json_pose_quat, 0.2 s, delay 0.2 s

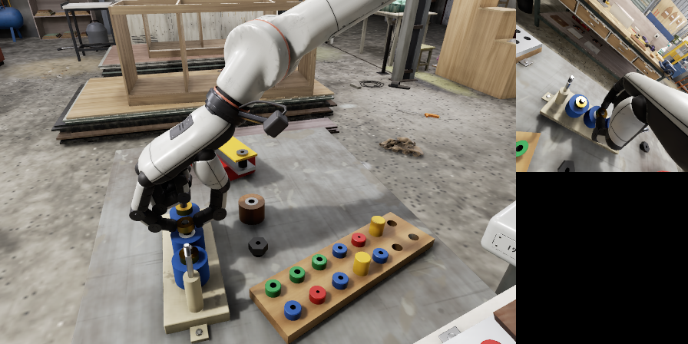R 677 -350 926, 0 0 -100, 94 -34 0, 11, tips 24 44 154, 25 88 156, 9 64 89, -15 61 80, -31 59 72. Base. Camera 815 68 1284, -48 -71 -52, -83 56 -1
{"arm": {"position": [0.677, -0.350, 0.926], "rotation": [0.001, 0.817, 0.576, -0.001], "gripper": 0.011, "thumb": [0.024, 0.044, 0.154], "index": [0.025, 0.088, 0.156], "middle": [0.009, 0.064, 0.089], "ring": [-0.015, 0.061, 0.080], "little": [-0.031, 0.059, 0.072]}, "base": [0.000, 0.000, 0.000]}

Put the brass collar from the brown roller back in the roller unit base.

{"arm": {"position": [0.677, -0.350, 0.918], "rotation": [0.002, 0.817, 0.576, -0.001], "gripper": 0.000, "thumb": [0.025, 0.048, 0.153], "index": [0.026, 0.084, 0.154], "ring": [-0.015, 0.061, 0.079]}}
